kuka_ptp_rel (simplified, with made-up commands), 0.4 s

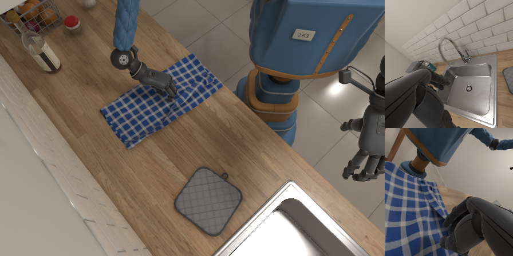R joints 53 102 -89 93 152 -63 -128, 261 -515 53, 15 15 -98, 10 98 17, 17, tips 17 30 124, 25 64 125, 6 63 125, -14 64 121. L joints 102 5 -71 78 59 -98 66, 562 -27 365, 1 0 -100, -100 0 -1, 96, tips 17 13 122, 29 -105 124, 6 -107 125, -18 -107 121. Torso joints 449. Camera 784 -379 990, -38 -2 -92, -6 100 0

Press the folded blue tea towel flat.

R: PTP_REL {A1 -0.14, A2 0.42, A3 -0.43, A4 0.71, A5 0.22, A6 0.70, A7 -0.19}
R: GRIP(17.6)
L: PTP_REL {A1 -0.01, A2 -0.07, A3 -0.02, A4 -0.09, A5 -0.01, A6 0.04, A7 -0.03}
